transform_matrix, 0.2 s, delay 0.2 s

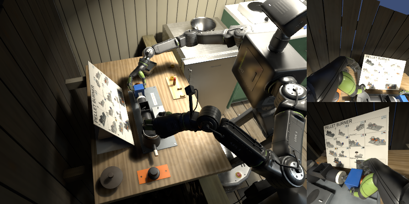R 627 -171 92, -11 75 -65, 99 14 0, 51, tips 15 13 124, 21 79 125, 4 79 126, -13 79 122, -27 74 109. L 591 226 339, 28 -71 -64, -93 -37 0, 46, tips 15 -16 124, 23 -77 126, 6 -78 125, -10 -40 66, -22 -39 60. Base. Camera 651 668 970, -8 -63 -77, -99 14 0
right matrix: -0.090 0.990 -0.105 0.627 0.646 0.139 0.751 -0.171 0.758 0.000 -0.652 0.092; gripper: 0.051; thumb: 0.015 0.013 0.124; index: 0.021 0.079 0.125; middle: 0.004 0.079 0.126; ring: -0.013 0.079 0.122; little: -0.027 0.074 0.109
left matrix: 0.240 -0.930 0.279 0.591 -0.599 -0.368 -0.711 0.226 0.764 0.003 -0.645 0.339; gripper: 0.046; thumb: 0.015 -0.016 0.124; index: 0.023 -0.077 0.126; middle: 0.006 -0.078 0.125; ring: -0.010 -0.040 0.066; little: -0.022 -0.039 0.060
base: 0.000 0.000 0.000

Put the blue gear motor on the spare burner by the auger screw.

right matrix: -0.092 0.990 -0.104 0.626 0.646 0.139 0.751 -0.163 0.758 0.002 -0.652 0.092; gripper: 0.036; thumb: 0.016 0.037 0.120; index: 0.021 0.066 0.123; middle: 0.004 0.070 0.124; ring: -0.013 0.077 0.121
left matrix: 0.239 -0.930 0.280 0.591 -0.598 -0.368 -0.712 0.226 0.765 0.003 -0.644 0.339; ring: -0.010 -0.040 0.065; little: -0.022 -0.039 0.059
